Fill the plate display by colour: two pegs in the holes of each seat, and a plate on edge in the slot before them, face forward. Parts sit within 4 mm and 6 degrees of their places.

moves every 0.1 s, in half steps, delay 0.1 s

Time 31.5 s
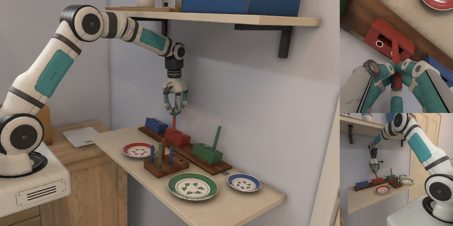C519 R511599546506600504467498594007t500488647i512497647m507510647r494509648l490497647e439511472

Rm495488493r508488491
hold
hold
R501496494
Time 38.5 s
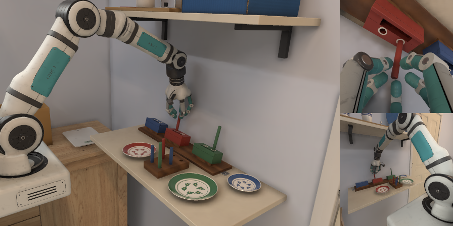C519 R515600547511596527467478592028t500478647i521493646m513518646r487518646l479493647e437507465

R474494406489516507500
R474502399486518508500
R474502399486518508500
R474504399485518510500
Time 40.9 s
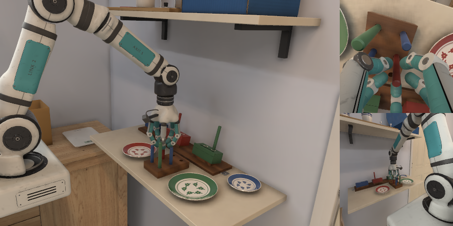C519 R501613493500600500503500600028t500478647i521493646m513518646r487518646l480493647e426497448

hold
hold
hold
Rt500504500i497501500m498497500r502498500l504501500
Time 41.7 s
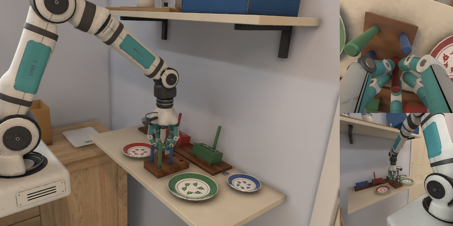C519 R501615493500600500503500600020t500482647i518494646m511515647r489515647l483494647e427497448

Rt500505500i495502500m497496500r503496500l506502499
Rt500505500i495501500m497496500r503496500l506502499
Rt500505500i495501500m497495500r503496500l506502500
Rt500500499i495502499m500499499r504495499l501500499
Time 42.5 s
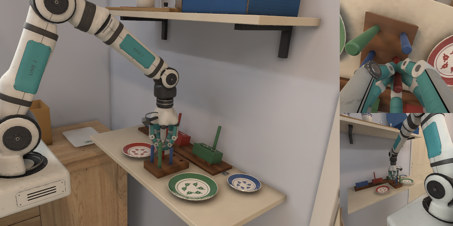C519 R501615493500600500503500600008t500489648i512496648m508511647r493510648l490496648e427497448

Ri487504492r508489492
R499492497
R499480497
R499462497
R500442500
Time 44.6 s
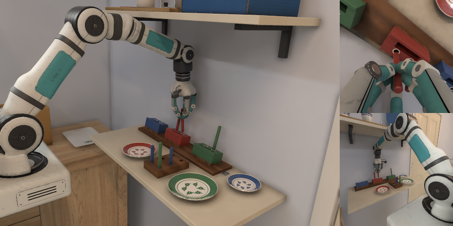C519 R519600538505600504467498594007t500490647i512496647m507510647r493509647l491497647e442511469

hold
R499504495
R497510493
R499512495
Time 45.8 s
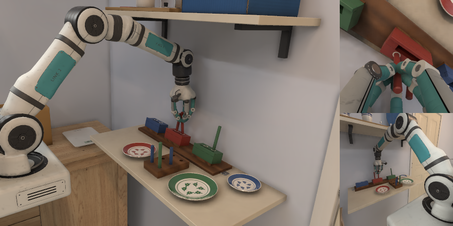C519 R519604538507600505467497594007t500490647i512496647m507510647r493509647l490497647e442511469

R508510502509500489500
R506516501509500489500
R504520500509500489500
R503522499508500491500i490504494r509490493l514504492
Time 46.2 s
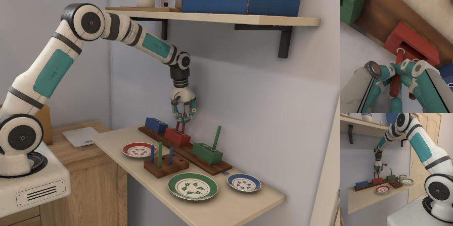C519 R521605539514598511467494594007t500490647i511497646m506511647r492510647l490496647e440509468

R501518498505500491500
R501510498t500509495r511489492l514505492
hold
hold
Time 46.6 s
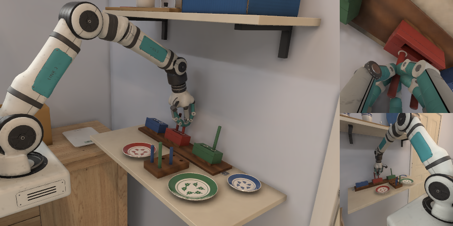C519 R521609539520597515467492594008t500490647i510497645m506511647r491510648l489496648e439508467

Rt500505498i495501498m497493496r506494496l508502496
Rt500501500i499500500m500499500r500500499l500499500
Rt500499500i501500500m500501500r500501500
Rl500500499
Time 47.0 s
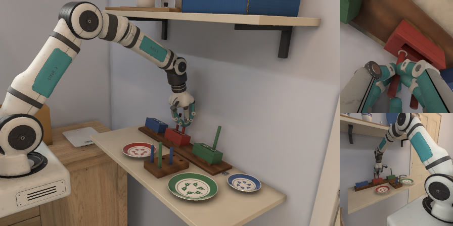C519 R521609540520597515467492594009t500490647i511497646m506512647r491511648l488496649e439508467

Rt500499499i502500500m501500499r500500499l500500499
Rt500499499i502499500m501501499r500501499l499500499
Rt500495499i505498500m504504499r498504499l496498499
Rt500491500i510496501m506506500r496506499l492497499
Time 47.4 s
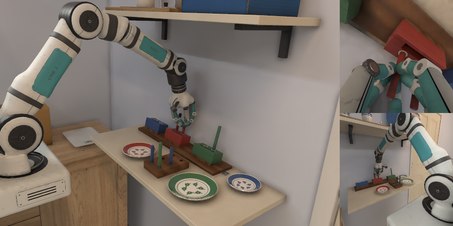C519 R521609540520597515467492594013t500488646i513496645m507513647r490512648l486496648e439508467

Rt500491500i511496501l492497499
Ri506498501m503502501r498503500l495498500
Ri501499500m501500500r500501500
Ri499500500
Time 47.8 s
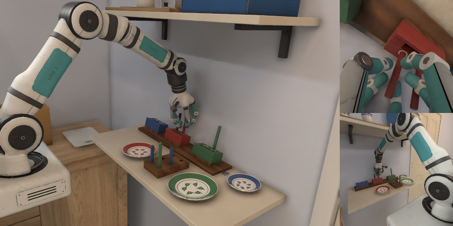C519 R521609540520597515467492594027t500479646i522493646m512518647r486517647l479493647e439508467

R501490498
R501480498
R500460496
R499438495
R493438473501506503500
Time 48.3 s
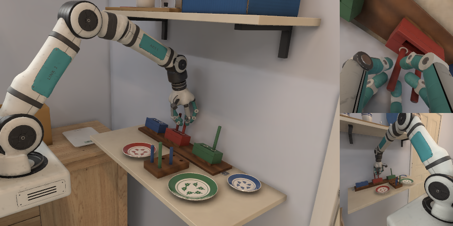C519 R522605540520597515467492594028t500478646i521493646m512518647r487518647l479493647e438507466

R487462436498514508500
R481486407496520511500
R478498396495524513500
R474502394493526512500
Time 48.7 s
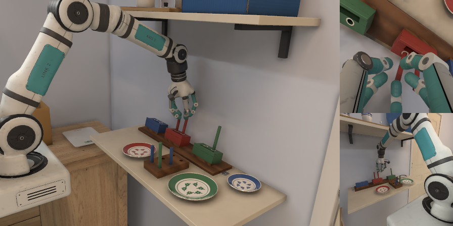C519 R519597528517598513475492597028t500478646i521493646m512518647r487518647l479493647e433503459

R474504394492526514500
R476504395494524515500
R477504393494524515500
R477502398493524512500
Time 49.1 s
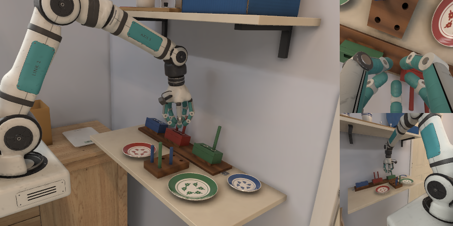C519 R513598506509599506494495600028t500478646i521493646m512518647r487518647l479493647e428498450

R477502405494522510500
R482502424495518509500
R488502449496512507500
R494500471497506505500
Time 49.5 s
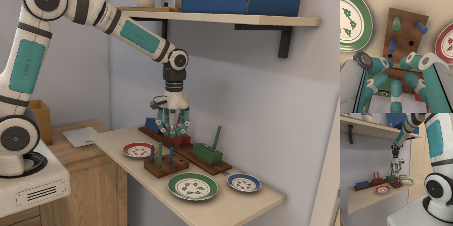C519 R509599488503600502509498600028t500478646i521493646m512518647r487518647l479493647e424496444

hold
hold
hold
R498508499
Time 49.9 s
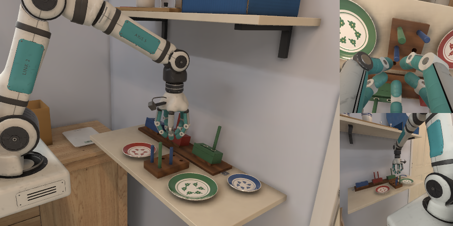C519 R508599483500600500513500599028t500478646i521493646m512518647r487518647l479493647e423496443

R498518499
R498534499
R500546500
R498552499
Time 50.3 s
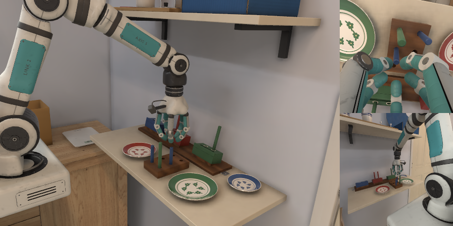C519 R508603483500600500513500599028t500478646i521493646m512518647r487518647l479493647e425496444

R498552499
R499538497
R499524497
R499510497
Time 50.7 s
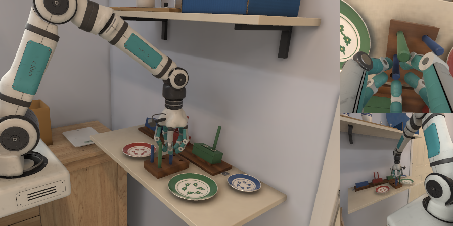C519 R508614483500600500513500599028t500478646i521493646m512518647r487518647l479493647e429498446

hold
hold
hold
Rt500503501i497501501m498497500r503497500l504502500
Rt500504501i496501501m497496500r504495500l506502500
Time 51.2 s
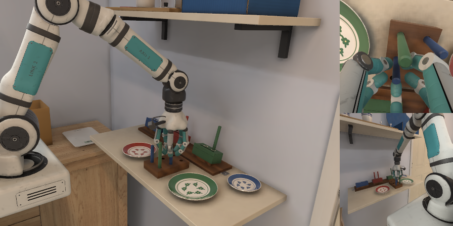C519 R508615483500600500513500599027t500478646i521493646m512518647r487518647l479493647e430498446

Rt500505500i495502500m497495500
Rt500506499i494502499m497495499r504495499l506502499
Rt500506499i494502499m497495499r504495499l506502499
Rt500505500i495502500m497496500r503495500l506502500
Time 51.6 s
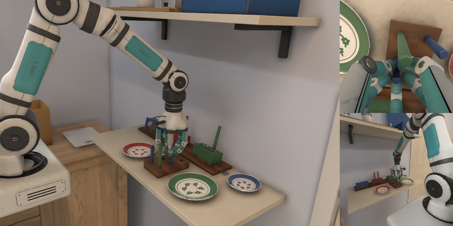C519 R508615483500600500513500599014t500485646i516495647m509512646r491512647l486495647e430498446

Rt500504500i495502500m497496500r503496500l505502500
Rt500499500i495502500m500501500r501499500l501501500
Rt500503498i496501497m497496497r503496497l505502497
Rt500506496i492503494m495492494r506492493l510503493
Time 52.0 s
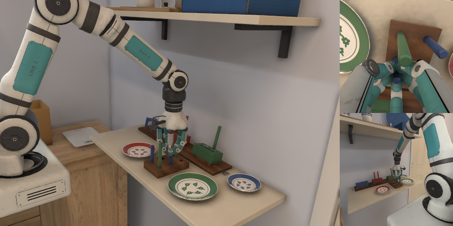C519 R508615483500600500513500599010t500487647i512496648m508511647r493510648l488496648e430498446

Rt500509495i488504491m492489492r508488491l514504491
hold
R498492499i488504493m493491494r507490494l512504493
R498480499
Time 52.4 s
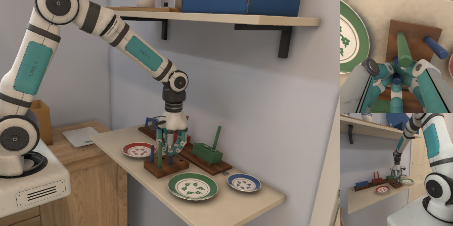C519 R508615483500600500513500599007t500488646i512496646m507509646r494509646l490497646e430498446

R498460499
R498438499
R495428513501498498500
R490428536501494498500
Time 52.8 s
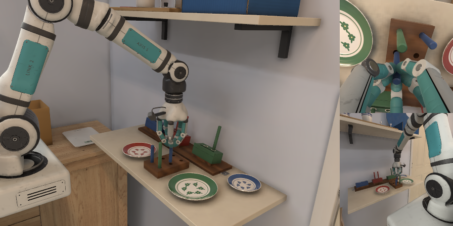C519 R508605484500600500513500599007t500488646i512496646m507509646r494509647l490497647e427497445

R482446561500492500500
R478472584501488498500
R472492598501486498500
R472498602501484498500
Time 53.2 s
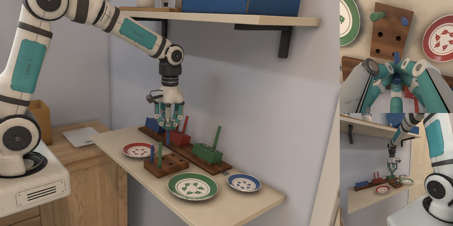C519 R504596499502600500506500600007t500488646i512496646m507509646r494509647l490497647e423496446

R472498602501484498500
R473498600502484497500
R471498599504486498500
R471498599503486499500
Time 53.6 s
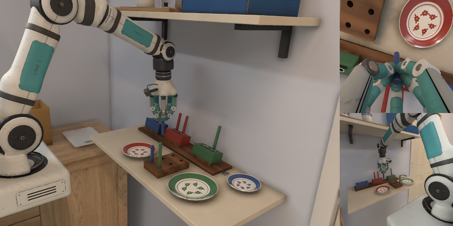C519 R498596521503600501494500600007t500488646i512496646m507509646r494509647l490497647e425498454

R473498600503484499500
R472498602502484497500
R471498599502484497500i489503494m493490493r507490493
R471498599504484498500
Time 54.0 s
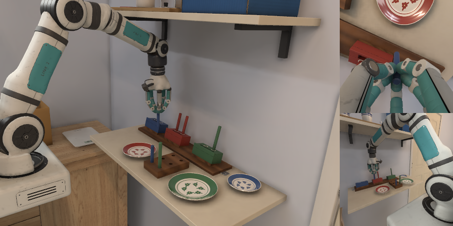C519 R492596544505600502483499599007t500488646i512496646m507509646r494509647l490497647e428503465

R473498600503486499500
R473498600503486499500
R481504595504486498500
R490510587504488498500
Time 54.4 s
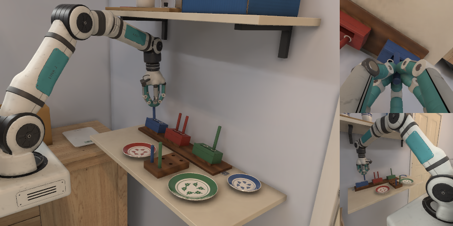C519 R487596566506600503472498596007t500488646i512496646m507509646r494509647l490497646e430510478

R501514566501492498500
R511516537
R512512514
hold
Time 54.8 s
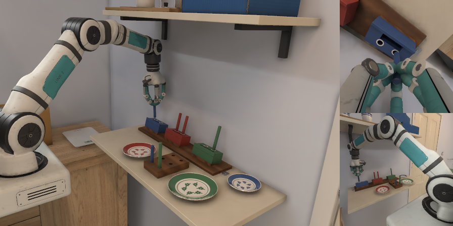C519 R488600578506600503468499595007t500488646i512496646m507509646r494509647l490497646e433519488

R502498497
hold
hold
R499504497
R499510497
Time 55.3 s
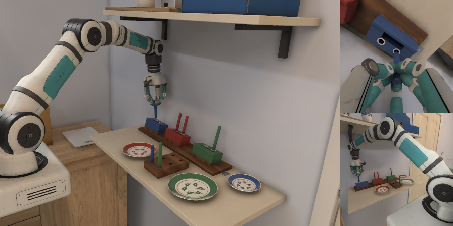C519 R488600578506600504468498595007t500488646i512496646m507509646r494509647l490497646e434520489

R502512497
R502512497
R500510496
R498506496
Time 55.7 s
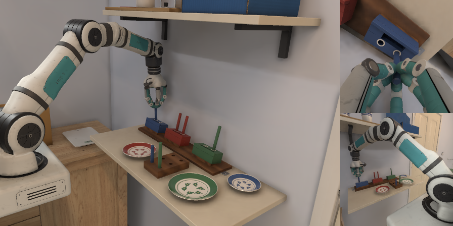C519 R489603579506600504468498595007t500488646i512496646m507509646r494509647l490497646e434521489

R498502496503498499500
R499500497
R503502499503500495500t501509495r508491493l511503493
R506504501506502490500
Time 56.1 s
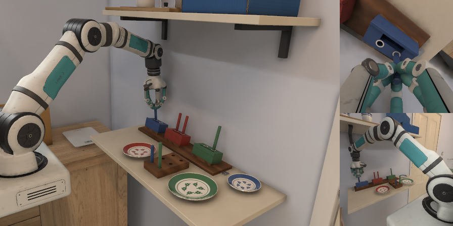C519 R488604578507600505467497594007t500488646i512496646m507509646r494509647l490497646e434520489

R506506501509500489500
R506508501509500489500t501509495i490503495l512503493
R506516501509500489500
R504522500509500489500
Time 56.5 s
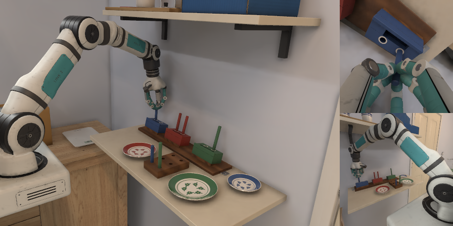C519 R490605579514599510467495594007t500488646i511496646m507509646r494509647l489497647e432518487

R503522499508500491500t501508495i491503495r507489492
R501514498507500492500
R501506498t501507496i493503496m494492494r506490493l512502493
Rt501506497i495503498m494493496r505490494l511502494
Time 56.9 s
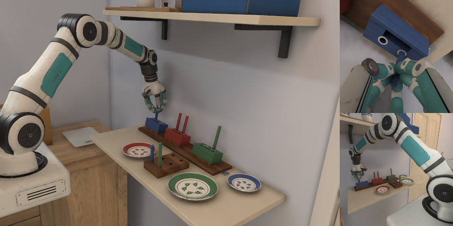C519 R490609580520597515466492594007t500488646i511496646m507509646r494510647l488497647e431516486

R501500498501500498500t501507496i494503497m494493495r506489493l512502493
Rt501508496i492503496m493492494r507488492l514503492
Rt501507497i494503497m495493495r506491494l511502494
Rt500502499i498501499m498498499r502497498l504501498
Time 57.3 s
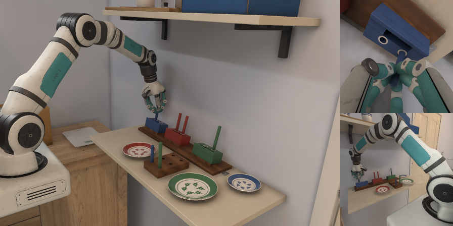C519 R490609580521597515466492594007t500488646i512496646m507509646r494510647l488496647e430516486

Rt500499500i501500500m500501500r500501500l499500500
hold
Rt500499499i501500500m501501499r500500499l500500499
Rt500499500i501499500m501501500r500500499l500500499
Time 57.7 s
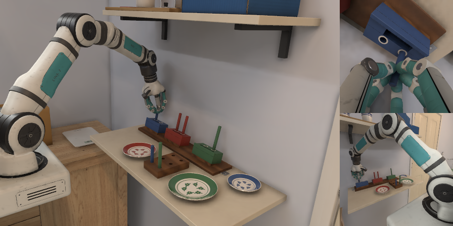C519 R491609580521597515466492594010t500487646i513496646m507510646r493511648l486496648e430516486

R500498496t500497500i503499500m502502500r498502499l498499499
Rt500493500i508498500m504506500r495507499l492497499
Rt500493500i509498500m504506500r494507499
Ri505499501m504505501r496505500
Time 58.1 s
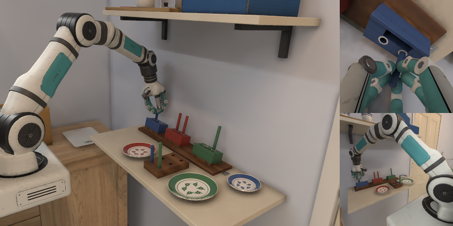C519 R491610580521597516466492594016t500483646i516495646m509512646r491513646l484495647e430516486

Rt500498501m502503501l498499500
Rr500500501
R499496497
R499486497
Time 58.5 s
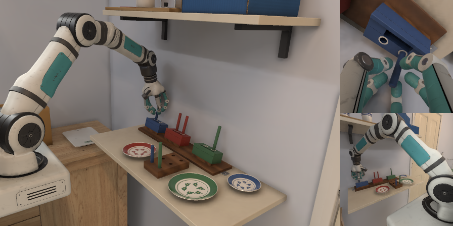C519 R491610580521597516466492594027t500478647i521493647m512517646r487518647l479493647e430516486

R500472496
R500454484
R500446465499502502500
R500462433497504505500
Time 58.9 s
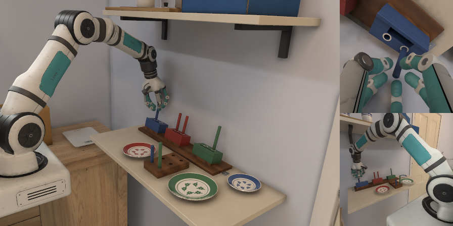C519 R491603578521597516466492594027t500478647i521493647m513517646r487518647l479493647e430514484

R502484406496504507500
R500494393496504507500
R502496392496504507500
R500498393495506509500
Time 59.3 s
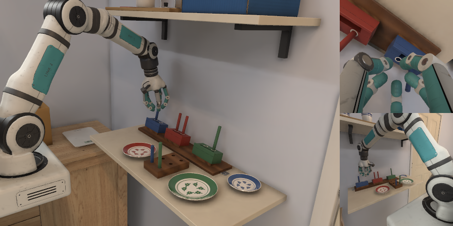C519 R491600559517598513470493595027t500478647i521493647m512517646r487518647l479493647e427506472

R500498393495506509500
R500496393493504508500
R500496393493504508500
R500496393493506508500
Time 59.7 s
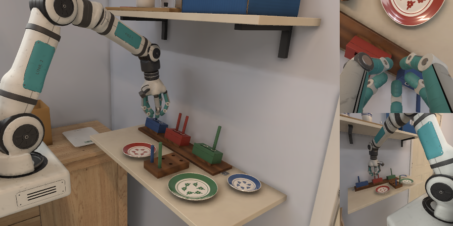C519 R491599536512599509473495596027t500478647i521493647m512517646r487518647l479493647e423499460

R502496394496506507500
R502496394496504507500
R502498392494504506500
R502498392493506508500
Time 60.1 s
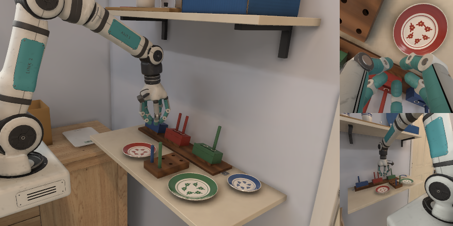C519 R491599514507600506477496597027t500478647i521493647m512517646r487518647l479493647e418495449

R499496395495506509500
R500496402496504507500
R501496412494504506500
R501498436
